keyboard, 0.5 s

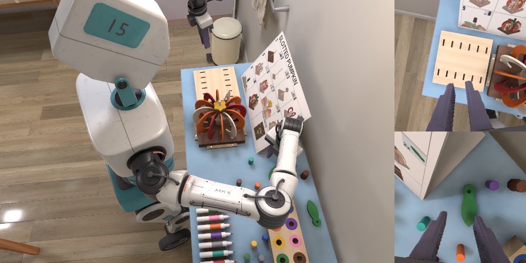R 255 1042 448, 0 100 0, 66 1 -75, 47. L -11 834 894, 13 99 5, 42 0 -91, 19. Base. Camera 1138, -5 87 49, 100 6 0

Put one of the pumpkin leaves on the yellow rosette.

R> d12 f23 s14 q7
